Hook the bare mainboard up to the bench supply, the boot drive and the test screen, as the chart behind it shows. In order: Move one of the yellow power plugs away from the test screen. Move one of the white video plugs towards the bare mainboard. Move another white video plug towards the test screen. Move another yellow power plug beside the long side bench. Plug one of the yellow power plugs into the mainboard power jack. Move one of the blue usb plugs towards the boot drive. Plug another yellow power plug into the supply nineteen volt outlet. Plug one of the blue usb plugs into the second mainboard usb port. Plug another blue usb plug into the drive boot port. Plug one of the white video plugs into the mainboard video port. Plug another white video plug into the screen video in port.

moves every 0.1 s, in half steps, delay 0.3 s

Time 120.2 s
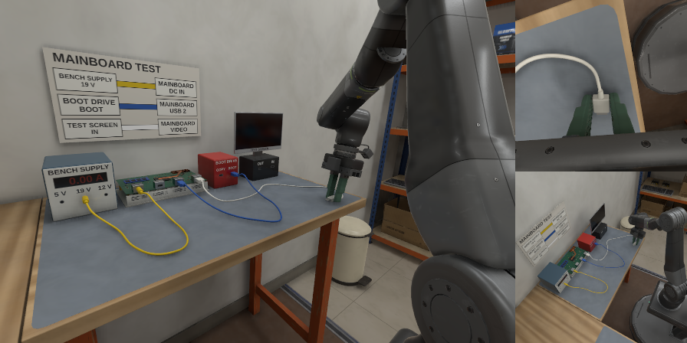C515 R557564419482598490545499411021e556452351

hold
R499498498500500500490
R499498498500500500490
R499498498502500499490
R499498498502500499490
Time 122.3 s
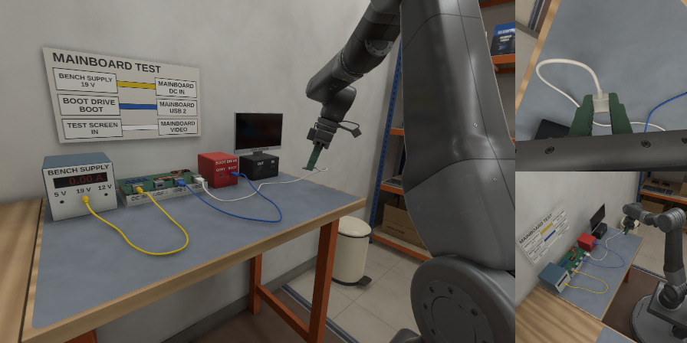C515 R540546442472596508471500404019e552452352

R463512545503536503500
R463516545503536503500
R465516542503534503500
R470518538503532503500
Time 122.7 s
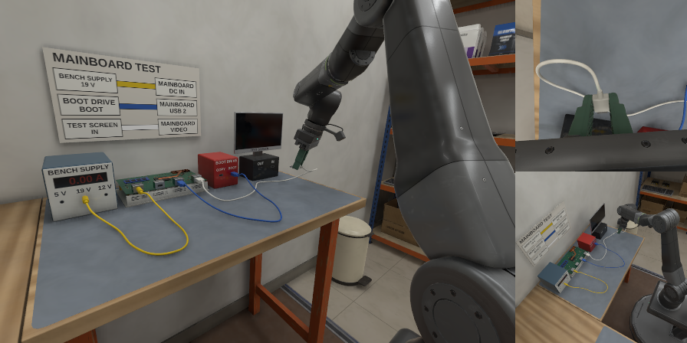C515 R532549453473595517445499416019e548456357

R471514534505530503500
R475514528502524501500
R480508523502516501500
R483504520
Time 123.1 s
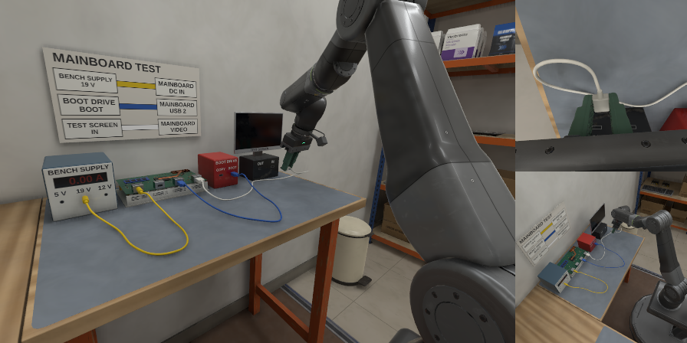C515 R524553462476594526426499432019e544460362

R489500512
hold
R499498498
hold
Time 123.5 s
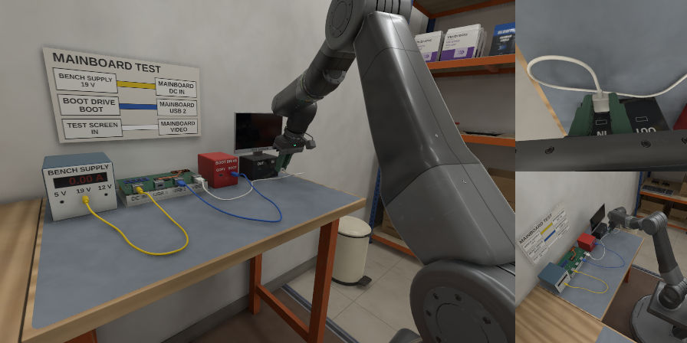C515 R521555467477593528422500438019e541463365

hold
R493498511502500501500
R488498522506500505500
R488498522
R490496516
R488498510
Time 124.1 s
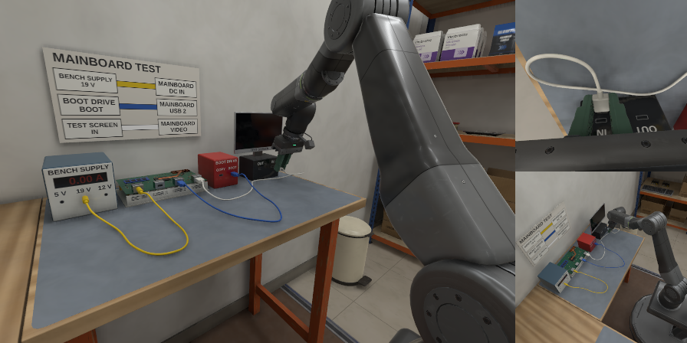C515 R520555469476593529422500438019e541464367

R488498510
R487498512
R486498515
R488498514
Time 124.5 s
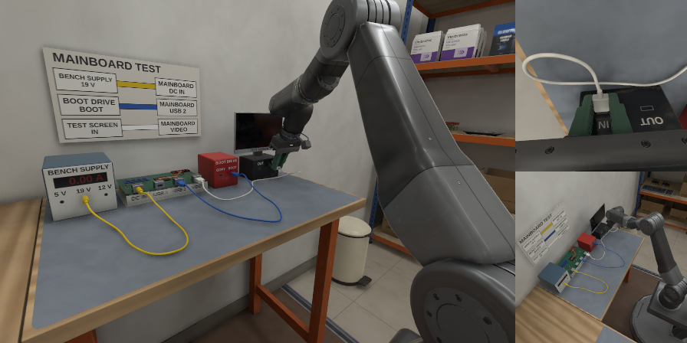C515 R518554472475592530422499438019e540465368

hold
hold
R497498503
R501498498
